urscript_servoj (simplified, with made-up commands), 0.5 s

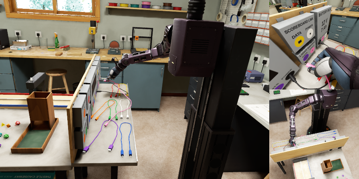R joints -20 63 6 84 51 -36 91, 418 -524 136, 52 40 -76, 28 -92 -29, 2, tips 16 30 104, 13 50 105, 6 38 53, -9 35 47, -18 35 43. Torso joints 788. Base. Camera 358 810 611, -10 -92 -38, -100 8 6
servoj([-0.3404, 1.1034, 0.1036, 1.4584, 0.8931, -0.6268, 1.5868])
rq_move(250)
set_thumb([0.016, 0.030, 0.104])
set_index([0.013, 0.050, 0.105])
set_middle([0.006, 0.038, 0.053])
set_ring([-0.009, 0.035, 0.047])
set_little([-0.018, 0.035, 0.043])
set_torso([0.788])
set_base([0.000, 0.000, 0.0000])

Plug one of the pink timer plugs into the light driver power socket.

servoj([0.0701, 1.0157, -0.0975, 0.9371, 1.0550, -0.6239, 1.3220])
rq_move(255)
set_thumb([0.017, 0.048, 0.096])
set_index([0.016, 0.032, 0.098])
set_middle([0.006, 0.038, 0.052])
set_little([-0.018, 0.034, 0.044])
